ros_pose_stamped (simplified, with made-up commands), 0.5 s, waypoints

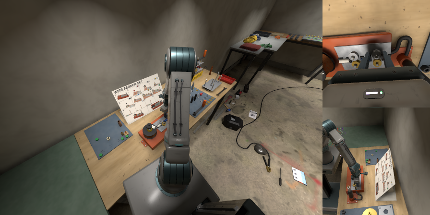R 432 -230 82, 0 0 -100, 19 -98 0, 38. Base. Camera -9 107 765, 57 -36 -73, -54 -84 0
pose: {position: {x: 0.4321, y: -0.2304, z: 0.0819}, orientation: {x: -0.995, y: -0.097, z: 0.000, w: 0.000}}
gripper: {position: 0.0379}
base: {forward: 0.0000, left: 0.0000, turn_left: 0.000}

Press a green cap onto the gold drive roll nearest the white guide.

pose: {position: {x: 0.4312, y: -0.1528, z: 0.1333}, orientation: {x: -0.995, y: -0.097, z: 0.000, w: 0.000}}
